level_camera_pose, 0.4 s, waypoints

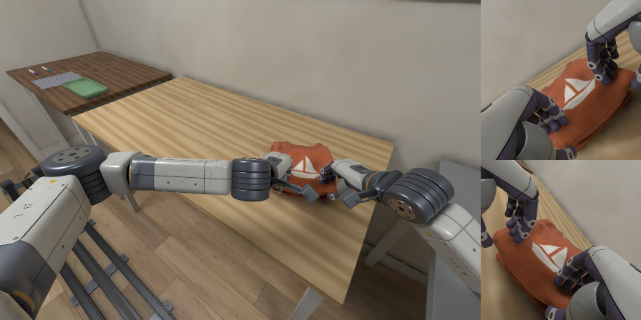R 234 425 373, -12 95 29, -19 -31 93, 28, tips 15 25 124, 21 68 126, 4 68 126, -13 69 122, -27 71 109. L 114 423 390, 19 95 25, -43 31 -85, 28, tips 15 -25 124, 21 -68 126, 4 -68 126, -13 -69 121, -28 -71 109. Base. Camera 515, 0 66 75, 100 0 0
R558606343488595529481469593028t500500500i500500500m500500500r500500500l500500500 L528606347519595525457531415028t500500500i500500500m500500500r500500500l500500500 B500500500

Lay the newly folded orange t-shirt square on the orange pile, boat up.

R558606343487596525481473594030t500499500i500501500m500501500r500501500l500501500 L528606347519596522458528414030t500501500i500499500m500499500r500499500l500499500
